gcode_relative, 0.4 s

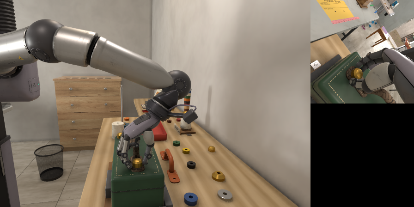R 484 -376 940, 0 0 -100, -99 -14 0, 25, tips 13 21 105, 20 59 105, 5 58 105, -8 34 53. Base. Camera 454 -783 1168, 17 96 -21, 99 -17 2

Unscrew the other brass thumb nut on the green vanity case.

G91 G1 X0.1 Y0.2 Z0.2 A-0.1 B0.1 C-45.5 S24.0
M100 (index) 0.0 -1.1 -0.5
M100 (ring) 0.0 -0.1 1.0
